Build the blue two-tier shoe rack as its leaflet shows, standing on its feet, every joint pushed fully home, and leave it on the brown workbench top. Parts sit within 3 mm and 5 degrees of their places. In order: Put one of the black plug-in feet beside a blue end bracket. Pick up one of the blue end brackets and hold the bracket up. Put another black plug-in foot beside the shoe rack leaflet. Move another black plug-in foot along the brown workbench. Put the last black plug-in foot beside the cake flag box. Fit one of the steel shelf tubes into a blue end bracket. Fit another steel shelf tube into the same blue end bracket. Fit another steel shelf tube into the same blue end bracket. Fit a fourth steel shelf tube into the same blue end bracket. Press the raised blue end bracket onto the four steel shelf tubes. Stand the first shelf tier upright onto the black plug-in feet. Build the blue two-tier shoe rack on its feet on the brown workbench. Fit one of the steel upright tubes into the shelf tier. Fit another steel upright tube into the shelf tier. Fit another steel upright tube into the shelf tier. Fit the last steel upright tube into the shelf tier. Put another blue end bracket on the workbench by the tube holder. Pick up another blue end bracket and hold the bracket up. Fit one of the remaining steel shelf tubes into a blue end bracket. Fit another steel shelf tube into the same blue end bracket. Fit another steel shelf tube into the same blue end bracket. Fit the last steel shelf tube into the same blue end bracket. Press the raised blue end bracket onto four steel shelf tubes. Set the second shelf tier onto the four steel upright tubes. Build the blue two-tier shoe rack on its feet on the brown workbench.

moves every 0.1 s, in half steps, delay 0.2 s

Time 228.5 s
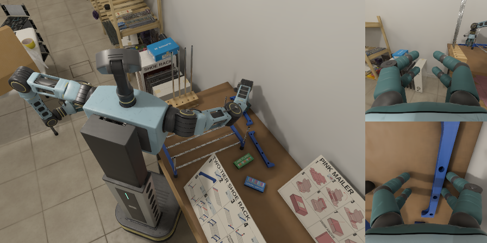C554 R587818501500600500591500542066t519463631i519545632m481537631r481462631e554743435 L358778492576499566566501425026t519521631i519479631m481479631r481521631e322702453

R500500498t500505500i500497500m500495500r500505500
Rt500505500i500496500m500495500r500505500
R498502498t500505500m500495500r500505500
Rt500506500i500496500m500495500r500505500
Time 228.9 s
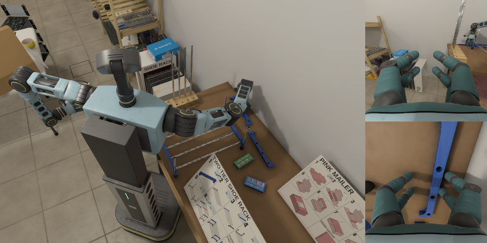C554 R587818501500600500591500542056t519469631i519542632m481532631r481468631e554743435 L358778492576499566566501425026t519521631i519479631m481479631r481521631e322702453

R498502498t500506500i500496500m500495500r500505500
R500502498t500506500i500496500m500494500r500506500
Rt500506500i500496500m500494500r500506500
Rt500506500i500496500m500494500r500506500
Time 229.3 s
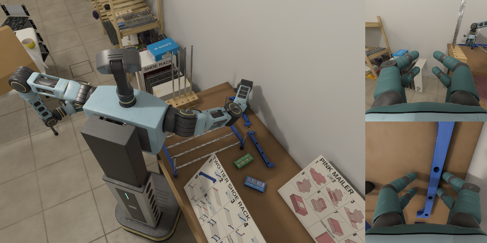C554 R587819501500600500591500542045t519477631i519538632m481526631r481474631e553744435 L358778492576499566566501425026t519521631i519479631m481479631r481521631e322702453

Rt500506500i500495500m500494500r500506500
Rt500506500i500495500m500494500r500506500
Rt500506500i500495500m500494500r500506500
Rt500506500i500494500m500494500r500506500
